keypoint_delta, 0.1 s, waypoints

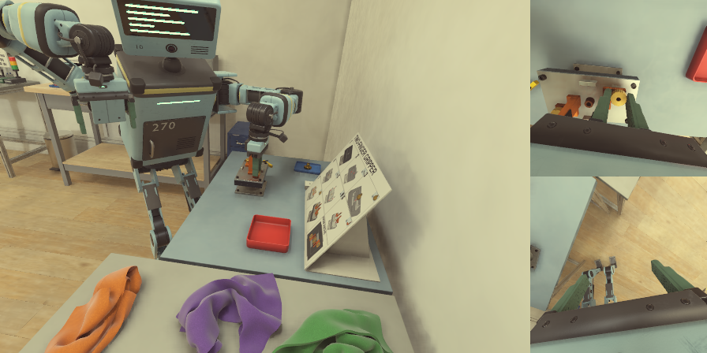R -408 237 727, 0 100 0, -80 0 -60, 110. L -2 428 902, 0 100 0, -26 0 -97, 26. Base. Camera 531, 3 45 89, 100 -7 0

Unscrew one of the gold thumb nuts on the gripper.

R500499501500500499500500499 L500501500500500496499500506 B500500500
